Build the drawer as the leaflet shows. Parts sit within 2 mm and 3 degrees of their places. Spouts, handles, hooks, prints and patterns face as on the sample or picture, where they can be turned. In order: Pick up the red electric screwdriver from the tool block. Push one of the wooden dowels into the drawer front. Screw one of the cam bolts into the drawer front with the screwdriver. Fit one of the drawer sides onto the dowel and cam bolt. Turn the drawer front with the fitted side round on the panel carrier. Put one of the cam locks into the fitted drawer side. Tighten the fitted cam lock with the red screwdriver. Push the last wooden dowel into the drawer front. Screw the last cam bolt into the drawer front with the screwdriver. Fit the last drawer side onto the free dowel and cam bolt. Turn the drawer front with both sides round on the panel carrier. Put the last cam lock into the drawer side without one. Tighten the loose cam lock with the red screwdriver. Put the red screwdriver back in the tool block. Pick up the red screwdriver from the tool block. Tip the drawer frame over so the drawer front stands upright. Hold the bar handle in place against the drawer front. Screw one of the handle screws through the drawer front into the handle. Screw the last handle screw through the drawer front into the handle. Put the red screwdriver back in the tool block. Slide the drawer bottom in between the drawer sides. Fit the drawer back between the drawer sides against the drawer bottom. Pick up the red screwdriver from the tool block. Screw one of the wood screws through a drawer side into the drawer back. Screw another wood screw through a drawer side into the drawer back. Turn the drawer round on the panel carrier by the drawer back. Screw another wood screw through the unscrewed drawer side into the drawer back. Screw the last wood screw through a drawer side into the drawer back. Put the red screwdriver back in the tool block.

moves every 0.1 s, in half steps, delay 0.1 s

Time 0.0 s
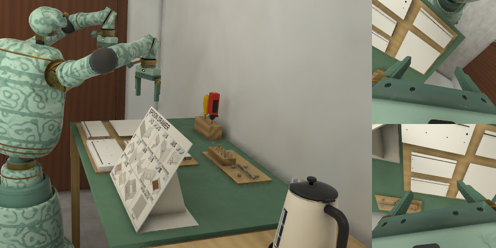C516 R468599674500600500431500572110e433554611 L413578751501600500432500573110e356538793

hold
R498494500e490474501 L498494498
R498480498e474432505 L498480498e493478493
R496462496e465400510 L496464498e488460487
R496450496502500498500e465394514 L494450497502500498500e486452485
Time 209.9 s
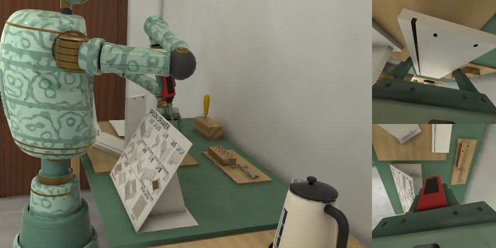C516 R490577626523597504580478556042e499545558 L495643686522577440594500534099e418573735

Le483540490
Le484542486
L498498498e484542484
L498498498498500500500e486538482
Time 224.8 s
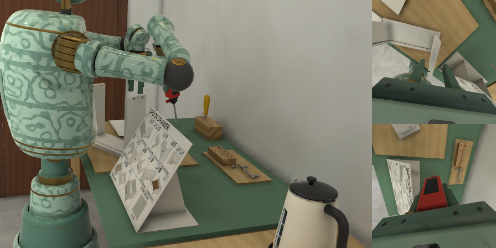C516 R494576616523596514577474558042e497551544 L457590657500600500574500432044e439554724

L498534502e492538498
L500542504e488548498
L500544504
L500546502
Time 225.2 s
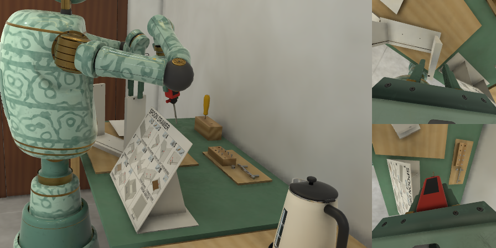C516 R494576616523596514577474558042e497551544 L458596657500600500574500432044e437560724

L500546502
L500540502
L500530502
L498516502
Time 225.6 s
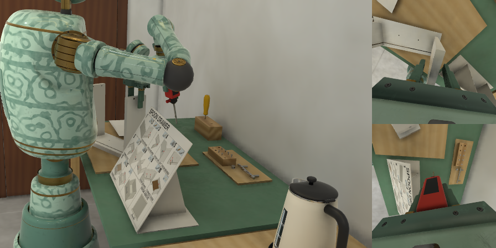C516 R494576616523596514577474558042e497551544 L458606658500600500574500432044e434569724

hold
hold
L500498500500500500460
L500498500500500500460
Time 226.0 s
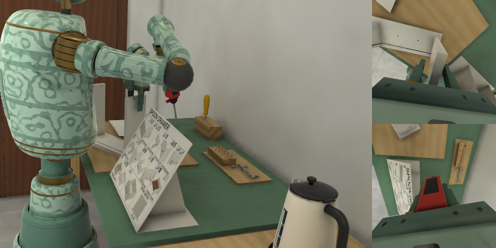C516 R494576616523596514577474558042e497551544 L458608658500600500574500432044e433571724

L500500500500500500460
L498500498500500500486
hold
hold
R498496498 L516500500500492500500
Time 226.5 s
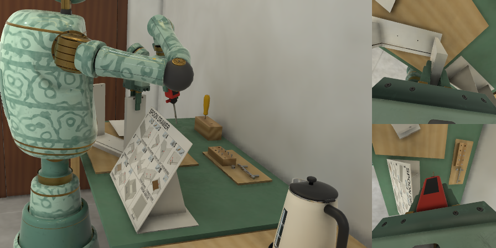C516 R494576617523596514577474558042e497551544 L458608658500600500574499433015e433571724

L534500501500484500500e510502490
L558500505502478500500e514502484
L570500505502472500500
L578500509504470498500
